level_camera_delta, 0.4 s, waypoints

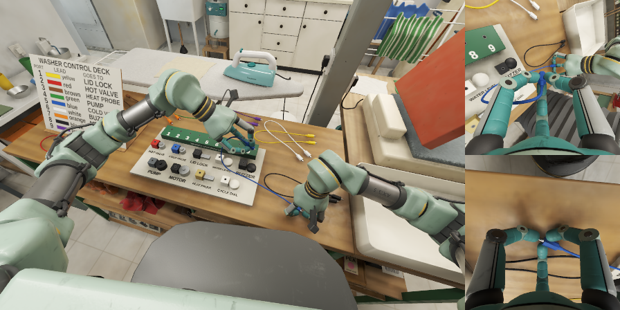R 217 588 238, 0 100 0, -74 0 67, 14, tips 0 -14 133, 13 7 133, -14 8 133. L 45 409 368, 70 71 -8, 70 -71 -9, 7, tips 0 11 146, 10 -7 146, -8 -6 145. Base. Camera 1408, 0 78 63, 100 0 0

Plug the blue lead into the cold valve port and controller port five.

R500492500500500500486t500504497i493496495m507496495 L500500500500500500514t499475483i468520471m524514482 B500500500
